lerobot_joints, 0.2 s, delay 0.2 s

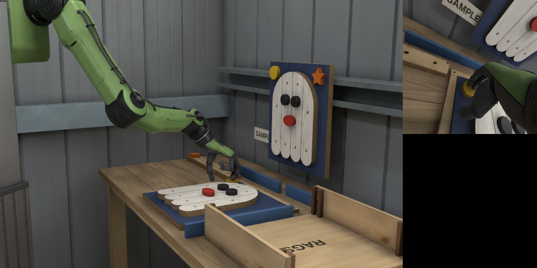R joints 0 33 78 -57 61, 444 -479 43, 2 -2 -100, 57 -82 3, 52, tips 15 12 124, 23 80 125, 6 79 124, -10 40 66. Torso joints 900. Base. Camera -963 -1141 486, 87 46 -19, 47 -89 0
{"j1.pos": 0.0, "j2.pos": 32.7, "j3.pos": 77.9, "j4.pos": -56.8, "j5.pos": 61.4, "grip.pos": 54, "thumb_x.pos": 14.9, "thumb_y.pos": 12.5, "thumb_z.pos": 124.2, "index_x.pos": 23.0, "index_y.pos": 80.1, "index_z.pos": 124.7, "middle_x.pos": 5.9, "middle_y.pos": 79.0, "middle_z.pos": 124.2, "ring_x.pos": -9.9, "ring_y.pos": 40.3, "ring_z.pos": 65.6, "t1.pos": 900.3, "forward.pos": 0.0, "left.pos": 0.0, "turn_left.pos": 0.0}

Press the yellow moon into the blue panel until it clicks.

{"j1.pos": 1.6, "j2.pos": 32.9, "j3.pos": 78.6, "j4.pos": -62.4, "j5.pos": 64.4, "grip.pos": 56, "thumb_x.pos": 15.0, "thumb_y.pos": 13.2, "thumb_z.pos": 124.3, "index_x.pos": 23.6, "index_y.pos": 81.4, "index_z.pos": 125.3, "middle_x.pos": 6.9, "middle_y.pos": 81.7, "middle_z.pos": 126.2, "ring_x.pos": -9.9, "ring_y.pos": 40.3, "ring_z.pos": 65.7, "t1.pos": 899.7, "forward.pos": 0.1, "left.pos": 0.0, "turn_left.pos": 0.0}
